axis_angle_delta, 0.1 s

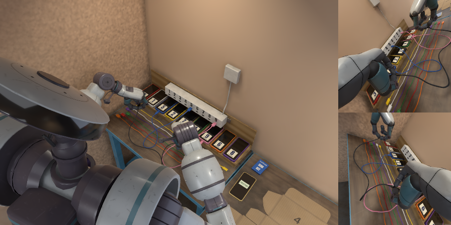R 554 -52 110, 3 0 -100, 88 47 2, 0, tips 25 45 133, 27 70 136, 9 56 79. L 672 221 125, 15 -8 -99, -53 84 -14, 0, tips 24 -47 133, 28 -65 136, 9 -55 88. Base. Camera -199 -361 1177, 62 29 -72, 41 -91 -1

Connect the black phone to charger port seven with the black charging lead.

right position: 2.1 1.7 -0.1; rotation: 0.05 0.02 1.00 9.5; thumb: 0.3 2.2 -1.3; index: 0.6 -2.2 -1.5; middle: 0.0 0.0 0.0
left position: 1.1 -1.3 0.4; rotation: 0.14 -0.30 -0.94 9.0; gripper: 0.0; thumb: 0.1 -0.2 -0.1; index: 0.0 0.3 -0.2; middle: 0.0 0.0 0.1
base: 0.0 0.0 0.0
